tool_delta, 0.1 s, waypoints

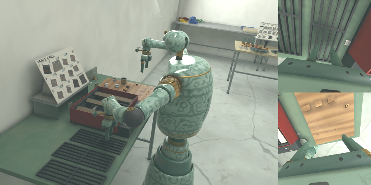R 108 684 1946, -1 100 0, 32 0 95, 110. L -93 864 1240, 0 100 0, 32 0 95, 37. Base. Camera 925, 4 42 91, 100 -10 0

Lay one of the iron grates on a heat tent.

R500500500500500500500 L532500520500500500500 B500500500
